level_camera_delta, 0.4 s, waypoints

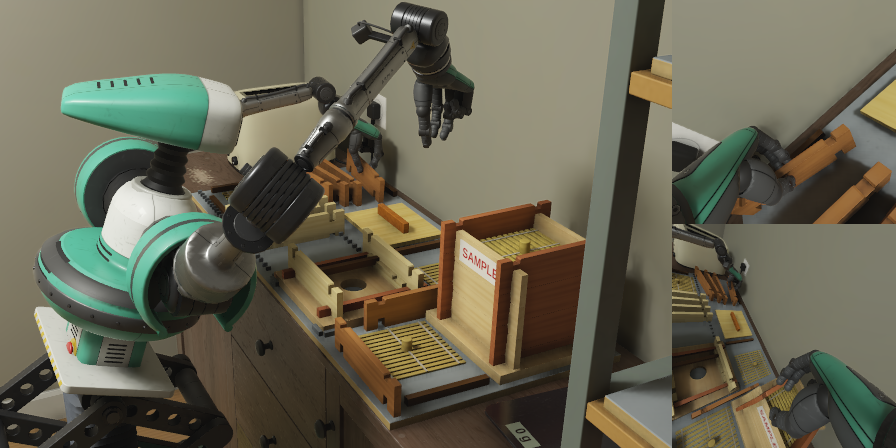R 152 463 1373, -1 100 0, 49 0 87, 31, tips 15 24 124, 24 70 125, 6 69 125, -10 40 66, -21 39 59. L 69 776 2057, 0 100 -1, -95 -1 -31, 8, tips 15 -35 124, 22 -58 126, 5 -58 125, -10 -40 66, -21 -39 60. Base. Camera 842, 0 41 91, 100 0 0

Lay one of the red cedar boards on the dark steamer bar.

R500500500500500500501t500500500i500500500m500500500r500500499l500500500 L496427474500515500492t502489496i500506498m501504498r500499500l500500500 B500500500
